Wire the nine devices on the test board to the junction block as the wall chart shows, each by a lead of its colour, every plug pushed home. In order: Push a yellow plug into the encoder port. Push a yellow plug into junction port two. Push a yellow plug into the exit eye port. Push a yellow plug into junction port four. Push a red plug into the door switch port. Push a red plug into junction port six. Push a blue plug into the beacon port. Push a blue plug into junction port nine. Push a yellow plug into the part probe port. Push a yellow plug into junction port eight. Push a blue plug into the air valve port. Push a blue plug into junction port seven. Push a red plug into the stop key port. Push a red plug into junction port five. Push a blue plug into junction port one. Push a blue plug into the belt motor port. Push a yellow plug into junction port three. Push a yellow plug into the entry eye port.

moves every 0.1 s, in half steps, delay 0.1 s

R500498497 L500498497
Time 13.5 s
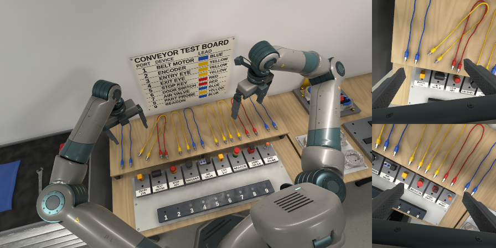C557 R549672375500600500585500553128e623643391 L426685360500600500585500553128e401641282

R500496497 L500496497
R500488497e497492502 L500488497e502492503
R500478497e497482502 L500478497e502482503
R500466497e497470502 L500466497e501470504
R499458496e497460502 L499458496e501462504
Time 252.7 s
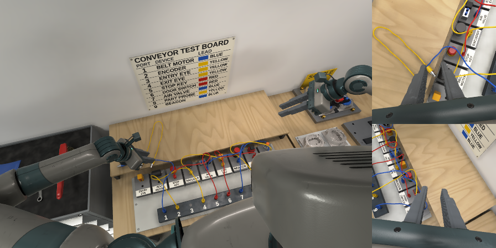C557 R584673372446582521535499594029e685604304 L441706341528593524564501423031e363613272

L425528508467524550500
L426532506469524551500e551482611
L430534505471524552500e554488609
L431532506473526553500
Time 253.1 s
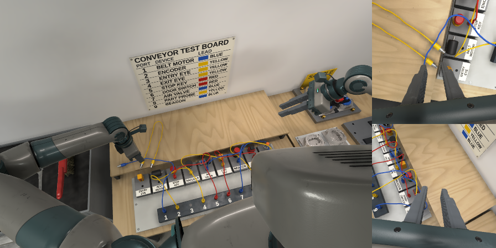C557 R584673372446582521535499594029e685604304 L429711343503600502551500414031e370609289

L436532506476526553500
L440530505479526551500
L449526504484522548500
L458522503487518541500
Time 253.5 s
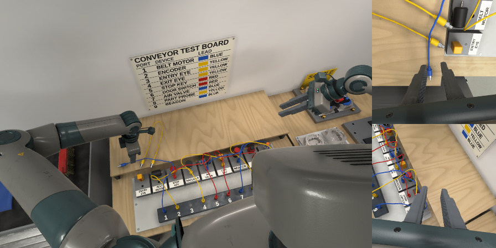C557 R584673372446582521535499594029e685604303 L417716345472595489536500407031e380609305

L468516500492514530500e536526541
hold
hold
hold
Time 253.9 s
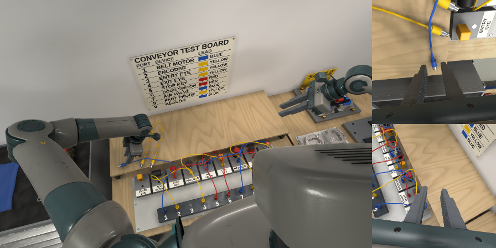C557 R584673372446582521535499594029e685604303 L411719346453587487528500404031e386612313

hold
hold
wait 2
L499500498
L500500497
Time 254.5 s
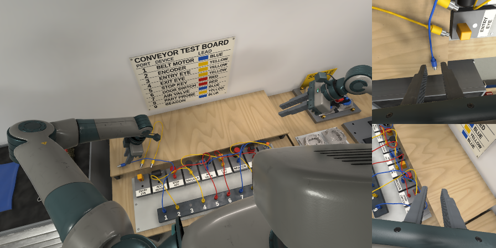C557 R584673372446582521535499594029e685604303 L411720346452587487527501404031e386613313

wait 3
L485506496496500508500
L471514491494498516500
L460524489493498522500
L460530489493498522500e520540515
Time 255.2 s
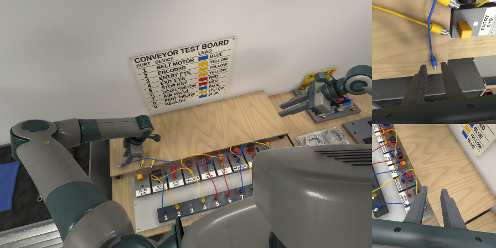C557 R584673372446582521535499594029e685604303 L409721345449585485527500404031e388614315

L463538489494500519500e517558507
L470544489496500515500
L481538491
L492526496501500504500
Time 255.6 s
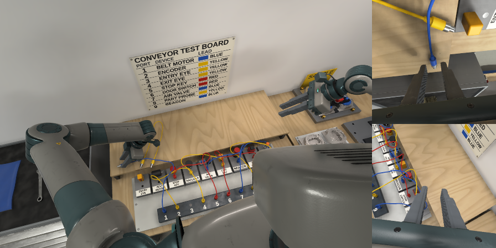C557 R584673372446582521535499594029e685604303 L403728344439577481528499404031e391623316

hold
L499504498
L499500498
L499500498500500500470
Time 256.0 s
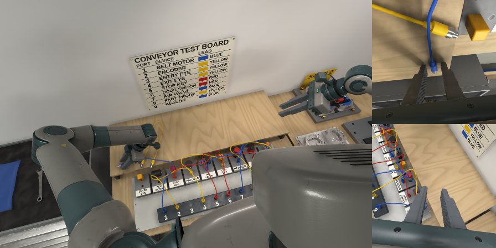C557 R584673372446582521535499594029e685604303 L402731344438576482528500404031e392625317

hold
hold
hold
hold
hold
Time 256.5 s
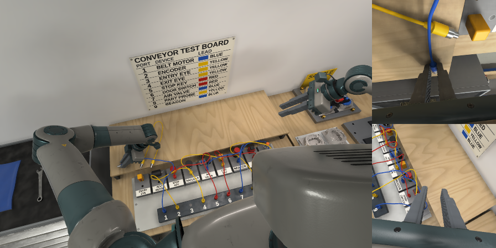C557 R584673372446582521535499594029e685604303 L402731344438576481528500404014e392625317

L499476498503496493500
L500452500505490487500
L501424502508484477500
L504412499511480470500
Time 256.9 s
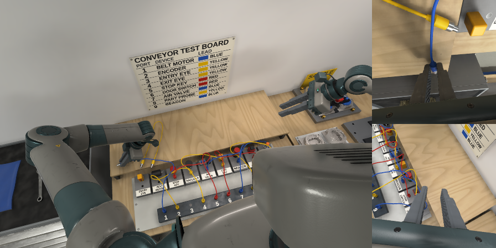C557 R584673372446582521535500594029e685604303 L403726344442579481531500405014e389622315

L510404498515476465500
L520406493517472461500e439442423
L533418484522468458500e438450411
L546434475525466456500
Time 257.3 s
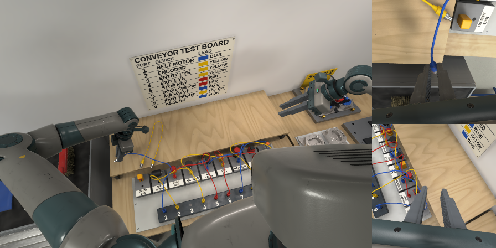C557 R584673372446582521535499594029e685604303 L406708343466593483547501412014e375609299

L556454465528466456500
L563468458530466455500
L572486452532466458500
L578500451535466459500
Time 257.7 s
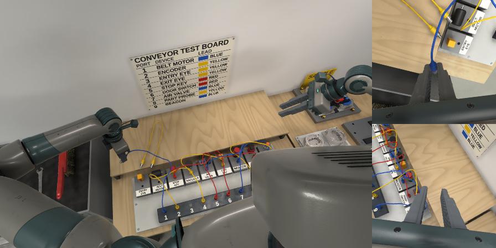C557 R584673372446582521535499594029e685605303 L415702338491599494563501422014e368607285

L585516450537468459500
L588528451539468461500
L586542452541468464500
L583552454541470469500
